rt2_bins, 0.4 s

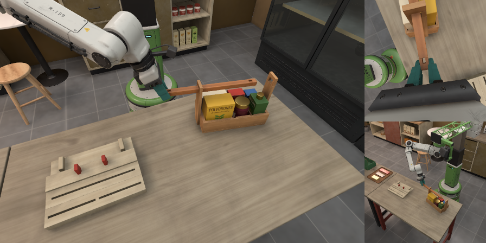R 619 21 159, 2 38 -93, 100 -6 -1, 19. Base. Camera 1107 -31 571, -64 15 -75, 23 97 -1

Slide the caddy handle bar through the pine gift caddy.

0 130 162 128 128 128 128 254 128 128 128
